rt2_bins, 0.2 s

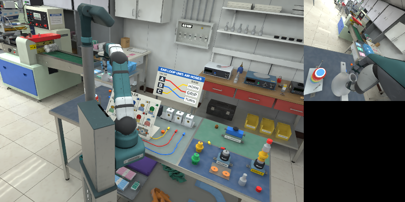R 213 654 1233, 1 -1 -100, 24 97 0, 19, tips 15 26 124, 24 60 125, 7 60 125. Base. Camera -339 -770 1786, 52 72 -47, 84 -54 9

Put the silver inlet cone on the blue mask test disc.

0 100 152 124 128 128 140 243 128 128 128 128 128 128 128 128 128 128 128 128
